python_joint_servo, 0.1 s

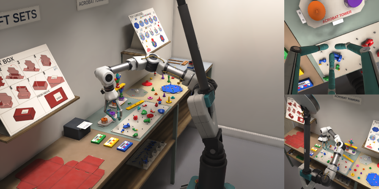R joints 130 1 -107 63 -61 97 19, 601 101 57, -15 -14 -98, -77 -61 20, 20, tips 0 -17 200, 14 8 199, -14 9 199. Torso joints 127. Camera -229 1682 1002, 35 -84 -40, -92 -39 0
arm.servo_j([2.265, 0.021, -1.869, 1.096, -1.063, 1.692, 0.330])
arm.gripper.move(0.020)
arm.move_thumb(0.000, -0.017, 0.200)
arm.move_index(0.014, 0.008, 0.199)
arm.move_middle(-0.014, 0.009, 0.199)
torso.move(0.127)

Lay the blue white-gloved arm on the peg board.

arm.servo_j([2.272, 0.131, -1.863, 1.134, -1.162, 1.658, 0.047])
arm.move_index(0.014, 0.008, 0.200)
arm.move_middle(-0.014, 0.009, 0.200)
